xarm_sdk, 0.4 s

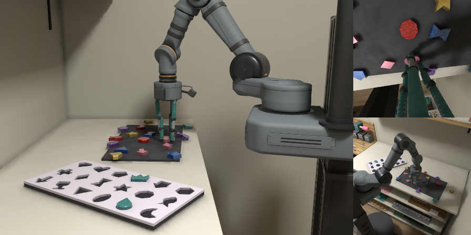R 466 -175 854, 0 1 -100, 78 -62 -1, 32. Base. Camera 73 1086 1197, 27 -94 -20, -96 -28 0
arm.set_servo_cartesian([466.0, -174.7, 853.7, -179.6, -0.1, 51.5])
arm.set_gripper_position(213)
base.move(0.0, 0.0, 0.0)

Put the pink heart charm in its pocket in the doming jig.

arm.set_servo_cartesian([472.7, -146.9, 885.7, -179.6, 0.2, 41.0])
arm.set_gripper_position(149)
base.move(0.1, -0.1, 0.0)
